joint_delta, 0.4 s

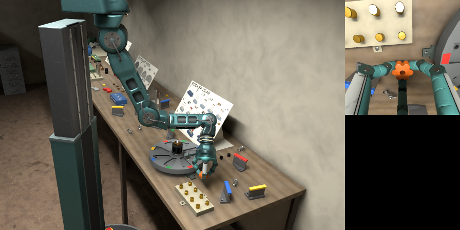R joints -15 16 72 -39 -97 -80, 462 34 62, 0 0 -100, -6 100 0, 29, tips 0 -22 152, 20 12 152, -20 12 151. Torso joints 816. Base. Camera 485 -1101 878, -14 89 -42, 99 17 3

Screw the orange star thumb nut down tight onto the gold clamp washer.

R423431756482432281485t500522489i473485483m527485483 B500500500
